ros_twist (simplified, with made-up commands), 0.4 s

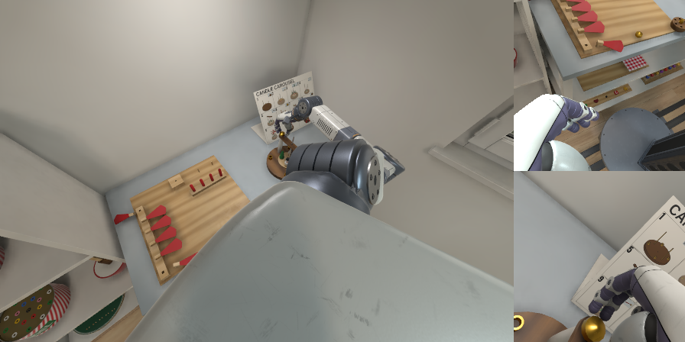R 322 -678 933, -2 0 -100, 95 -32 -2, 33, tips 15 23 124, 24 71 125, 6 71 125, -10 40 66, -21 40 59. L 151 333 1006, -57 -37 -74, -79 49 37, 96, tips 15 12 123, 21 -106 124, 4 -106 125, -13 -107 122, -28 -104 102. Base. Head -58 55. Camera 88 -61 1521, 30 -49 -82, -85 -53 0

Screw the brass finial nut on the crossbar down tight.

right_twist: {linear: {x: 0.002, y: 0.000, z: -0.002}, angular: {x: 0.00, y: 0.00, z: 1.87}}
right_gripper: {position: 0.033}
right_thumb: {thumb_x: 0.000, thumb_y: 0.000, thumb_z: 0.000}
right_index: {index_x: 0.000, index_y: 0.000, index_z: 0.000}
right_middle: {middle_x: 0.000, middle_y: 0.000, middle_z: 0.000}
right_ring: {ring_x: 0.000, ring_y: 0.000, ring_z: 0.000}
right_little: {little_x: 0.000, little_y: 0.000, little_z: 0.000}
left_twist: {linear: {x: 0.000, y: 0.000, z: 0.000}, angular: {x: 0.00, y: 0.00, z: 0.00}}
left_gripper: {position: 0.096}
left_thumb: {thumb_x: 0.000, thumb_y: 0.000, thumb_z: 0.000}
left_index: {index_x: 0.000, index_y: 0.000, index_z: 0.000}
left_middle: {middle_x: 0.000, middle_y: 0.000, middle_z: 0.000}
left_ring: {ring_x: 0.000, ring_y: 0.000, ring_z: 0.000}
left_little: {little_x: 0.000, little_y: 0.000, little_z: 0.000}
cmd_vel: {linear: {x: 0.000, y: 0.000}, angular: {z: 0.000}}
head: {pan: 0.00, tilt: 0.00}
